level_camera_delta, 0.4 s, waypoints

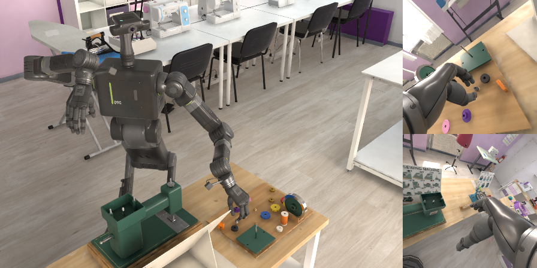R -415 746 1298, 0 100 0, -16 0 -99, 96, tips 15 -12 123, 21 106 124, 4 106 125, -13 107 122, -28 104 102. L 141 1228 1336, 0 100 0, -77 0 64, 22, tips 15 -29 125, 23 -65 126, 6 -65 126, -10 -40 66, -22 -39 60. Base. Camera 1280, 0 52 85, 100 1 0

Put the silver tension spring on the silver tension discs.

R500500500500500500500t500500500 L500521498500500500499t500500500i500500500m500500500r500500500l501500499 B500500500
